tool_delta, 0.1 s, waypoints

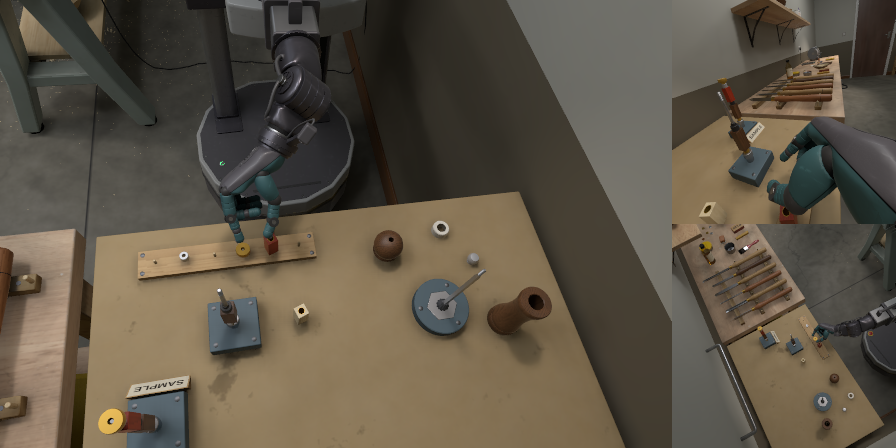R -65 628 291, 18 66 -73, -97 0 -24, 13, tips 15 25 122, 15 69 123, 6 36 86, -9 32 78, -18 32 70. Base. Camera 1616, 10 89 44, 99 -11 0

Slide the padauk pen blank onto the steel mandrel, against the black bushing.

R459477497501499500499t500500500i499500501m500500500r500500499l500500500 B499500500
